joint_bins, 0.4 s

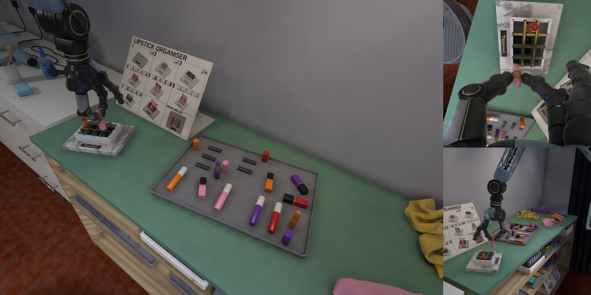R joints -24 41 -6 114 11 22 -10, 638 199 139, 6 2 -100, 94 34 6, 11, tips 0 -19 176, 30 95 177, 0 16 178, -30 95 176. Torso joints 642. Camera 224 -422 581, 70 30 -65, 45 -89 8

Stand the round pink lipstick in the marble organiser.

110 138 125 111 129 135 145 0 128 128 128 128 128 128 128 128 128 128 128 128 128
